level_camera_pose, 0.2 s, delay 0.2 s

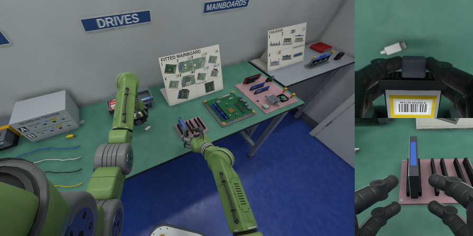R 65 648 437, -36 51 78, 91 -1 42, 34, tips 18 -25 147, 18 25 147, -18 25 147, -18 -25 146. L -209 636 523, -3 100 4, -91 -1 -42, 21, tips 19 18 146, 18 -19 146, -18 -43 146, -18 42 147. Base. Camera 1576, 0 76 65, 100 0 0
R516662359464551578591499542034t500500500i500500500m500500500r500500500 L448659381497600504409499458021t500500500i500500500m500500500r500500500 B500500500

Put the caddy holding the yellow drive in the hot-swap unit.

Rm500499500 L446660383496600505409499458006t500472486i500542475m500547486r500454485
